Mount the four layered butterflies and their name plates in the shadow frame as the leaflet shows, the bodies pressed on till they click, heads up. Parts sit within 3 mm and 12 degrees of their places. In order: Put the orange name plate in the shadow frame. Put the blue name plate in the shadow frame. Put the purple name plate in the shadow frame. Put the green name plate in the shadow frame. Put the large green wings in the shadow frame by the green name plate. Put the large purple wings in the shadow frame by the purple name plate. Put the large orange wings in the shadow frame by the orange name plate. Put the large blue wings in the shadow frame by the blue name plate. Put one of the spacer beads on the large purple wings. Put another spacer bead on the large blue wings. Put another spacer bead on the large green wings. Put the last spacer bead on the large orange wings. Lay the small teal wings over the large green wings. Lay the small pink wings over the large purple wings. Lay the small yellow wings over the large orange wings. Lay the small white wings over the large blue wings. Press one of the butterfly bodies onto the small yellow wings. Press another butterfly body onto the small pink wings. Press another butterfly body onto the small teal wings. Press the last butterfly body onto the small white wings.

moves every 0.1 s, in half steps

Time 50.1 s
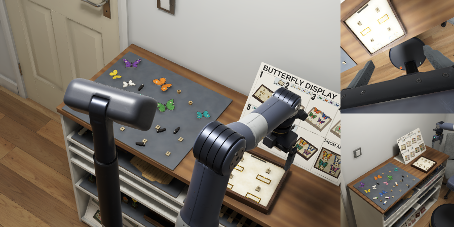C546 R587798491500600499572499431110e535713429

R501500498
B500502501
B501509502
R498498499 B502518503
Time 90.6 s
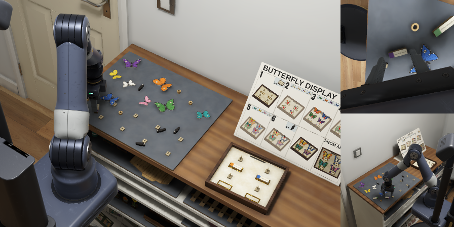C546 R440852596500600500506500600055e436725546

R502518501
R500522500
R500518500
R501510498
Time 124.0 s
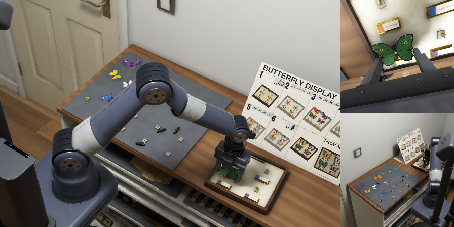C546 R562849511499600499587500450069e497737505

R498498499500500500497
hold
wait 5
R497500501
hold
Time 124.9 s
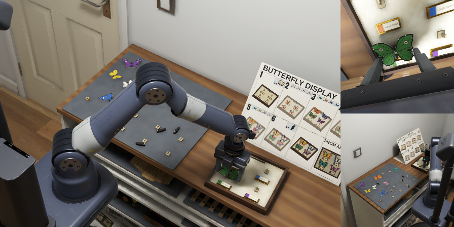C546 R562849511499600499587500450069e497737505

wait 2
R500500500
R500504500
R498506499
R498506499
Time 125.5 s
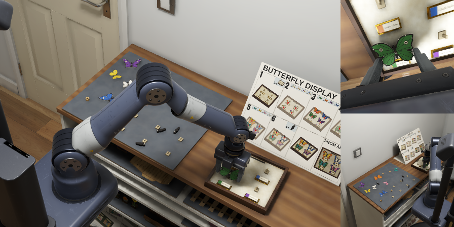C546 R562850512499600499587500450069e497737505

R498504499
R498504499
R498504499
R498504499
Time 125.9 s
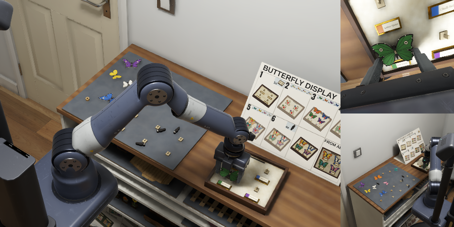C546 R562851512499600499587500450069e497738505

R498506499
R500508500
R500506500
R497506501500500500497
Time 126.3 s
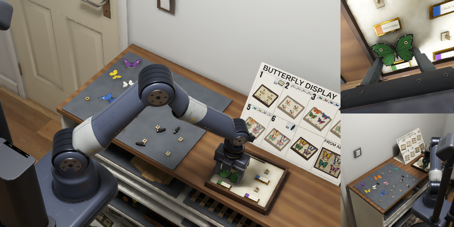C546 R562853512499600499587500450069e498739506

R497506501
R500506500
R500506500
R498502499
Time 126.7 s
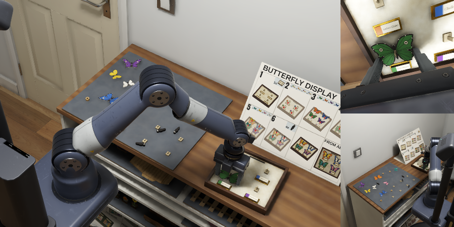C546 R562854512499600499587500450069e499739506

hold
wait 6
R498498499500500500510
R498498499500500500507
hold
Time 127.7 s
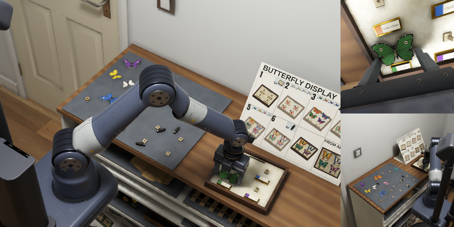C546 R562854512499600499587500450077e499739506

R500500500
R500494500
R498484499
R494472504500500500497
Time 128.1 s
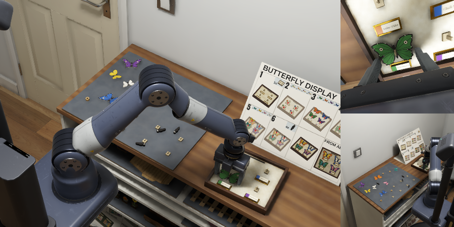C546 R562853512499600499587500450076e498739506

R488460515
R478456534500500500497
R462462558500498500500
R450476577500496500497
